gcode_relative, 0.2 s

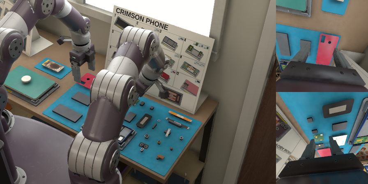R 534 -17 49, 2 38 -93, -100 4 0, 46. L 526 217 68, 0 0 -100, 100 -2 0, 78. Base. Camera -397 -586 1066, 63 38 -67, 52 -85 1

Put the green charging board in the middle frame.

T1 G91 G1 X10.2 Y2.0 Z-2.8 A2.4 B-0.1 C-0.5 S46.3
